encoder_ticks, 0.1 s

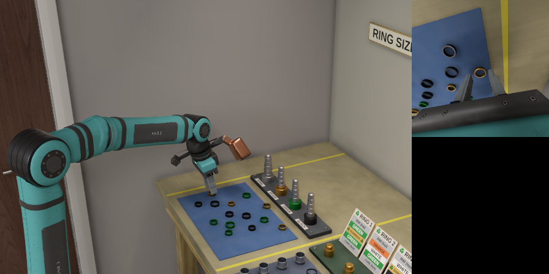R joints -29 -1 109 -6 62 30, 608 279 28, 21 0 -98, -3 100 0, 36. Camera 71 -1310 999, 29 86 -43, 94 -33 -4
1718,2036,3285,1976,2751,2387,36

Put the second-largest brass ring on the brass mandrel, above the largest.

1719,2040,3296,1976,2736,2388,36
